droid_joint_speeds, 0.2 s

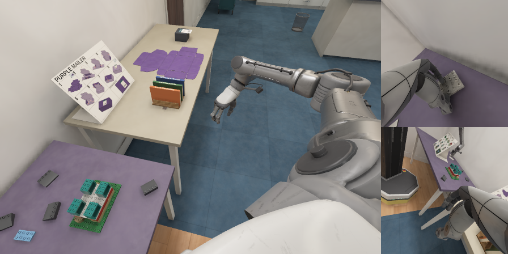R joints 31 71 -38 79 115 -76 -89, 541 -497 164, 0 0 -100, 0 100 0, 57, tips 13 14 134, 25 87 136, 7 88 135, -11 43 71. L joints 30 72 -76 48 -119 58 -58, 367 794 8, -4 9 -100, 43 -90 -10, 20, tips 16 -25 122, 17 -77 123, 7 -47 75, -11 -44 66. Torso joints 822. Base. Camera 121 -42 778, 55 -36 -75, -54 -84 0

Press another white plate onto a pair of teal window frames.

[0.00, 0.00, 0.00, 0.00, 0.00, 0.00, 0.00, 0.45, 0.000, 0.000, 0.000, 0.000, 0.000, 0.000, 0.000, 0.000, 0.000, 0.000, 0.000, 0.000, 0.04, 0.18, -0.01, 0.26, -0.01, 0.08, 0.05, 0.95, 0.000, -0.006, 0.000, 0.000, 0.006, -0.002, 0.000, 0.000, -0.005, 0.000, -0.003, -0.014, 0.000, 0.000, 0.000, 0.00]
